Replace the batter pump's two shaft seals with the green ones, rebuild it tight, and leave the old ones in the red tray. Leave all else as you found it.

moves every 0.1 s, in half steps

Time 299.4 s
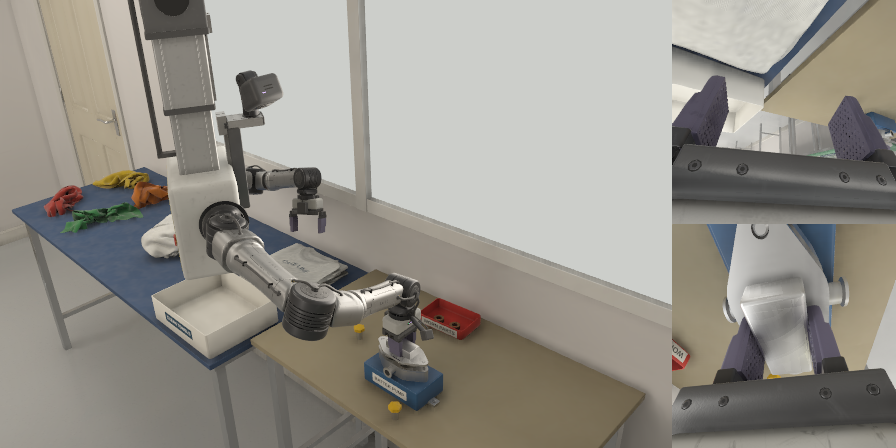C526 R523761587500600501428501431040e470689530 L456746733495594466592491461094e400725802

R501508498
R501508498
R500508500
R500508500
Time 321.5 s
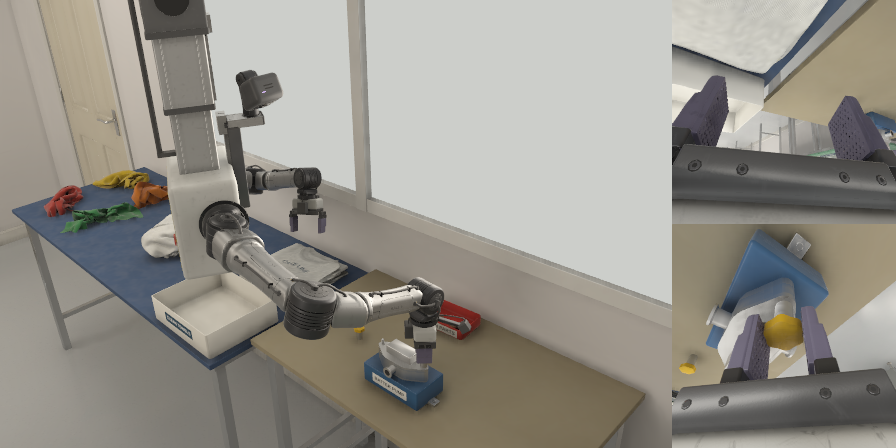C526 R536757574500600500496500400032e470688531 L456746733495594466592491461094e400724802

hold
hold
R500500500500546500500
R500500500500592500500
R500500500500614500500
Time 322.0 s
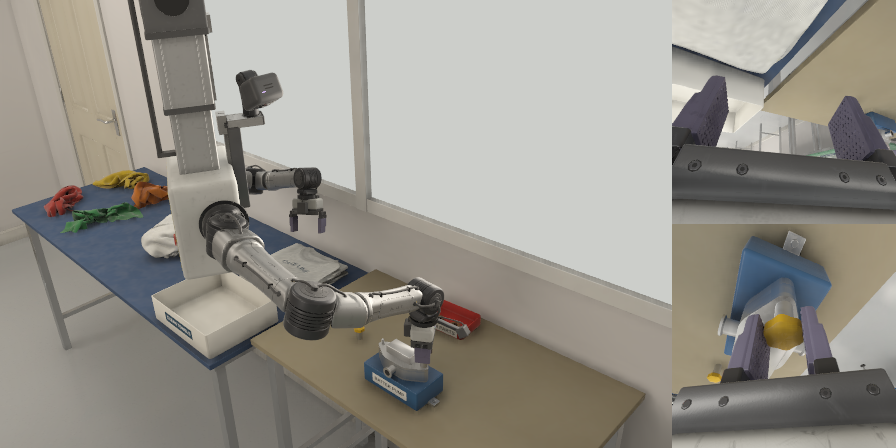C526 R536757574500600500475500403032e470688530 L456746733495594466592491461094e400724802

R500500500500614500500e500496500
R500500500500616500500
R500500500500616500500
R500500500499616502500
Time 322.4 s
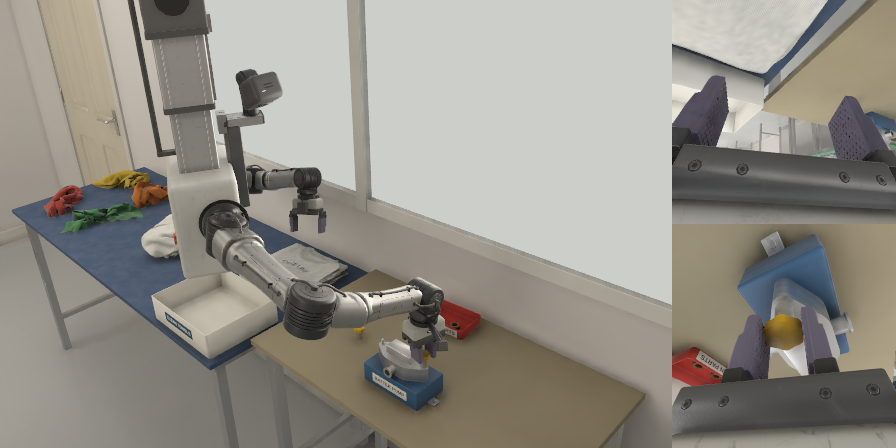C526 R536757574500600500408500461032e470688530 L456746733495594466592491461094e400724802

R500500500499616502500
R500500500500616500500e504496501
R498500499500616500500
R498500499500616500500
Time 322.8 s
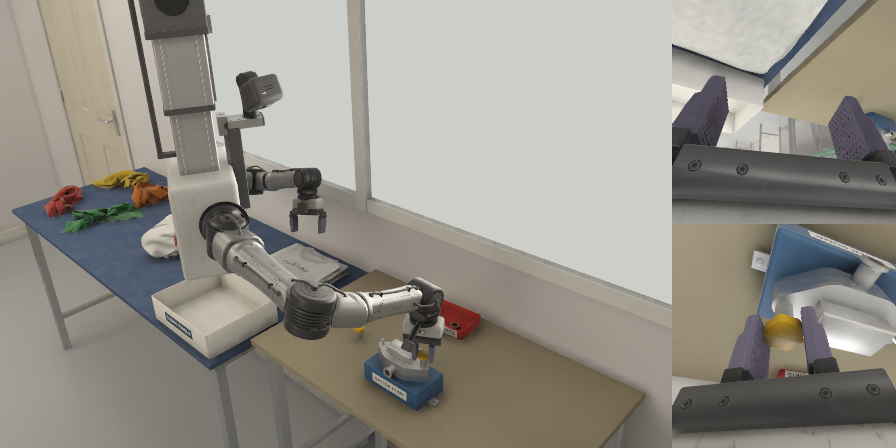C526 R536757574500600500405500531032e470688530 L456746733495594466592491461094e401725802

R498500499500616500500
R500500500502616501500
R500500500502616501500
R500500500502616501500e502496501
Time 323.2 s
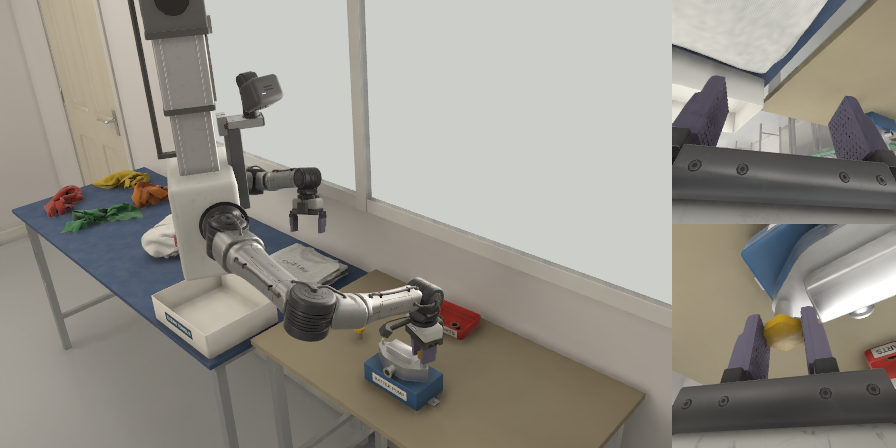C526 R536757574500600500467500594032e470689530 L456746733495594466592491461094e401725802

R498500499502616501500
R498500499502616501500
R500500500502618501500
R500500500502618501500
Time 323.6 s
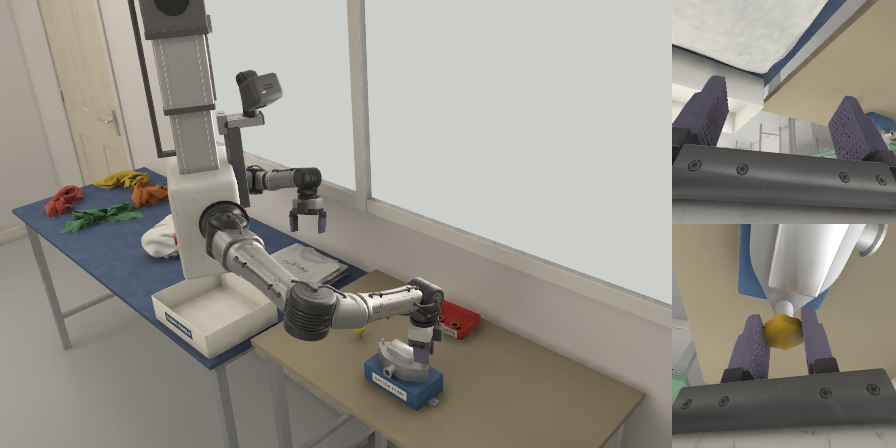C526 R536757574500600500538500593032e470689530 L456746733495594466592491461094e400724802

R500500500502616501500e498498499
R500500500502616501500
R500500500500616500500
R500500500500616500500
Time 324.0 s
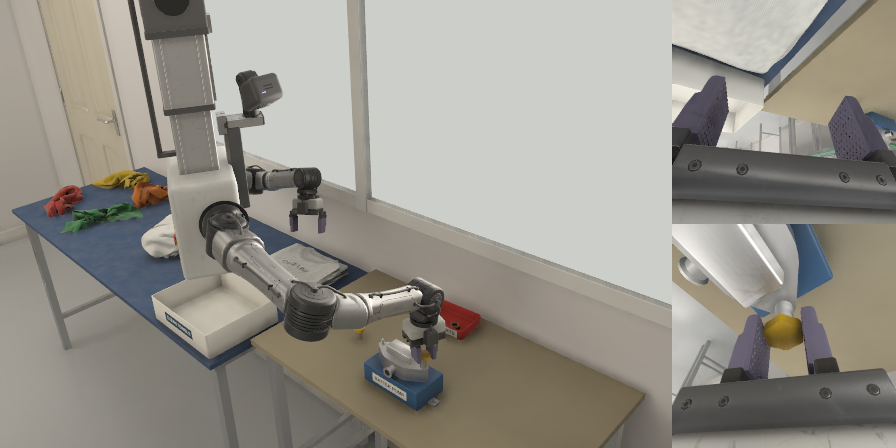C526 R536757573500600500594500535032e470689531 L456746733495594466592491461094e400725802

R500500500500616500500
R500500500500616500500e498498499
R500500500500608500510
R500500500500570500509
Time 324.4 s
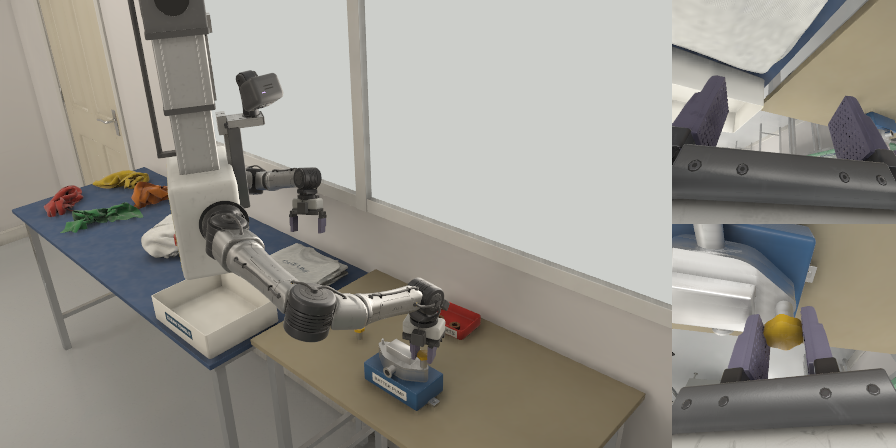C526 R536758573500600500590500456032e470690530 L456746733495594466592491461094e400725802

R500500500500528500500
hold
hold
R500500500500500500500
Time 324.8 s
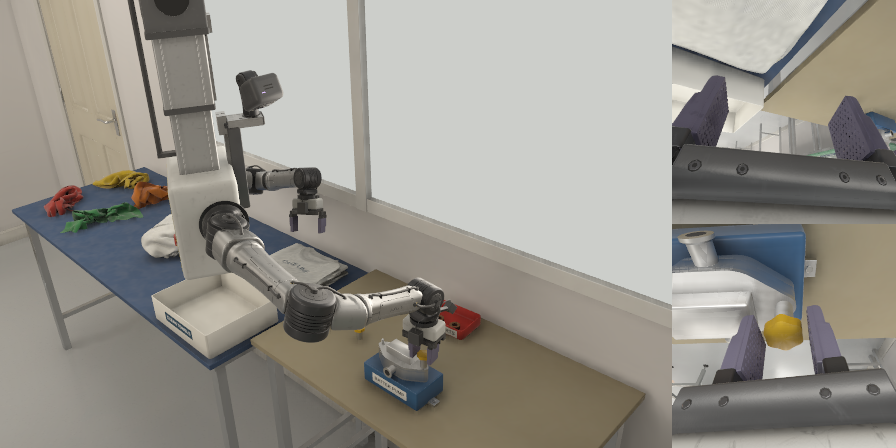C526 R536758573500600500578500438041e470690530 L456746733495594466592491461094e400725802

hold
hold
R500500500500450500500
R500500500500400500500e498496499
R500500500500376500500
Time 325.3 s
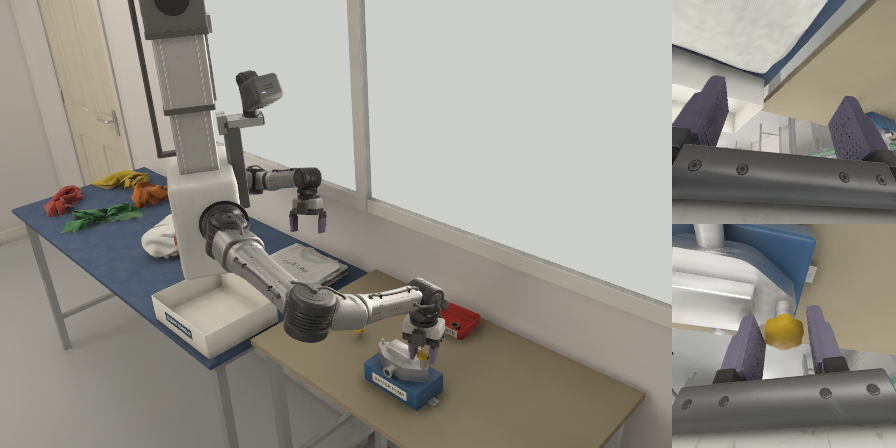C526 R536758573500600500594500467041e470690530 L456746733495594466592491461094e400725802

R500500500500376500500
R500500500500374500500
R500500500500374500500e498496499
R500500500500374500500
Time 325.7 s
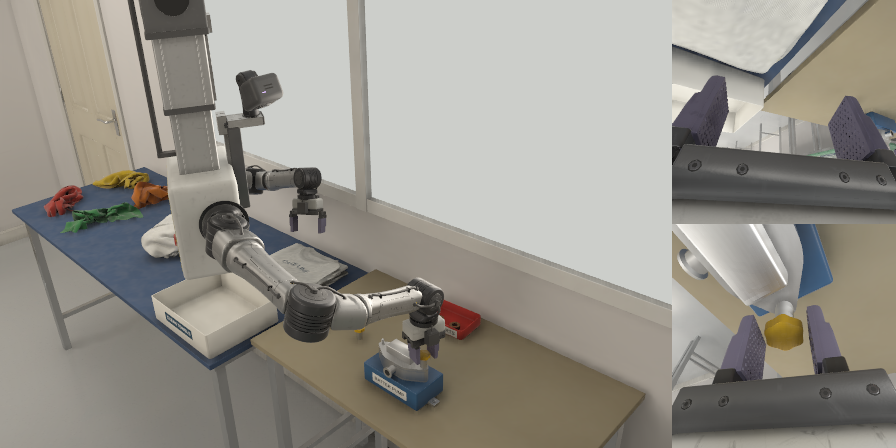C526 R536758574500600500585500552041e470689530 L456746733495594466592491461094e400724802

R500500500500376500500
R500500500500376500500e500498500
R500500500500374500500
R500500500500374500500
